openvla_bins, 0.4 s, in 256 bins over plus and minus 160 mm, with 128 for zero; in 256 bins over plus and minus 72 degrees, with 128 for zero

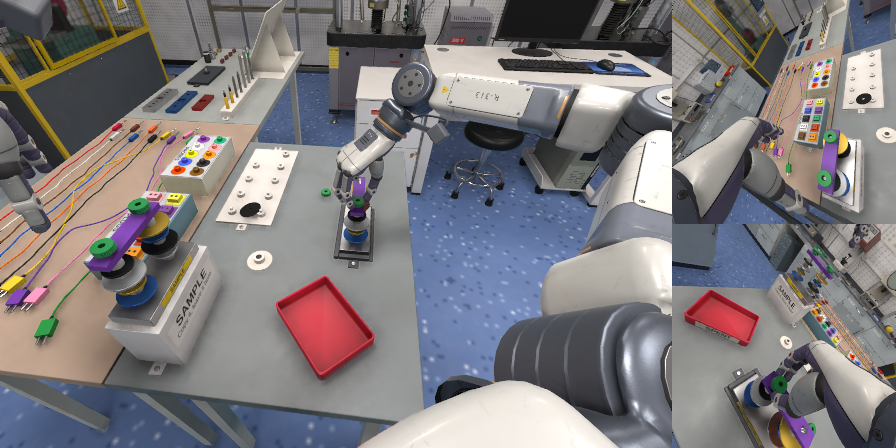R 45 -52 625, 0 71 70, -93 25 -26, 21, tips 15 29 124, 24 65 126, 6 66 126, -10 40 66, -22 39 59. L -327 -37 338, 0 71 70, 58 57 -58, 96, tips 15 12 123, 21 -106 124, 4 -106 125, -13 -107 122, -28 -104 102. Base. Head -36 45. Camera 539, 0 -71 -70

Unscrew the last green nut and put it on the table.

128 128 128 127 69 69 9 129 142 123 127 121 126 127 121 125 128 128 126 129 128 126 128 128 128 128 128 128 255 128 128 128 128 128 128 128 128 128 128 128 128 128 128 128 128 128 128 128 128
